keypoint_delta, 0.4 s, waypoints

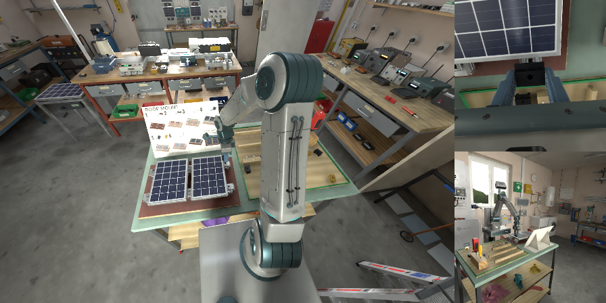R -9 612 493, 0 100 -1, -13 1 99, 39. Base. Camera 738, 0 76 65, 100 0 0

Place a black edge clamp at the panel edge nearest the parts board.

R502518501496500539506499462 B500500500
